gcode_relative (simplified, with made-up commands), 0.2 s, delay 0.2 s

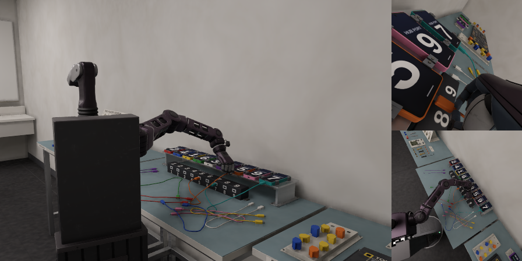R 200 -654 93, 0 -1 -100, -100 -8 0, 0, tips 13 31 90, 16 44 91, 6 37 53, -9 35 47, -18 35 43. Base. Camera -1090 164 569, 88 -44 -17, -45 -90 1

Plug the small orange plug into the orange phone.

G91 G1 X1.4 Y-3.7 Z-0.8
